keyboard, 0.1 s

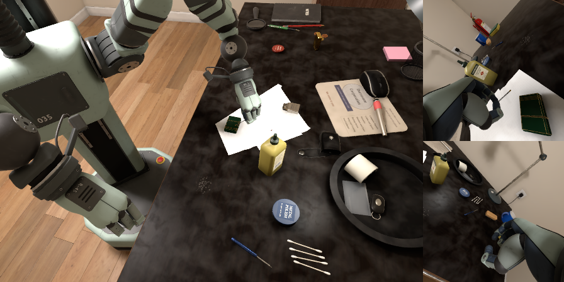R -182 399 151, -1 100 0, 89 1 -45, 7, tips 15 26 91, 15 53 91, 5 36 63, -8 34 55. L 54 554 485, 6 100 -6, -32 8 94, 0, tips 15 -33 91, 16 -42 92, 6 -38 54, -9 -36 48. Camera 603, -7 80 60, 100 9 0

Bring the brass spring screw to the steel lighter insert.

L> a8 r10 s11 k2 e3 l2
